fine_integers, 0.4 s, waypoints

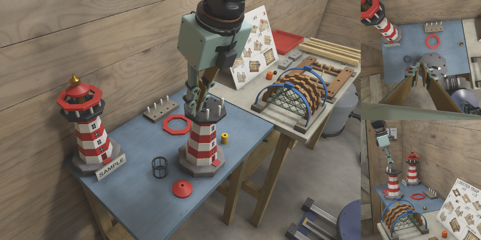R 716 631 264, 25 -6 -97, -25 -97 0, 10. Camera 375 1061 664, 52 -57 -64, -74 -67 0
71648,63121,26384,30601,-3947,4028,968

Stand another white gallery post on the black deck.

71643,63117,26881,30601,-3943,4031,2165
